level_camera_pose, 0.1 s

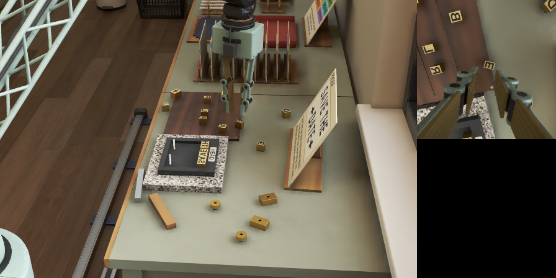R 62 844 1591, -2 100 -2, 90 1 -44, 29. Base. Camera 923, -1 51 86, 100 2 0
R515711648498600498590501456029 B500500500

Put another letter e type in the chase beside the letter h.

R520711655500600500586500449029
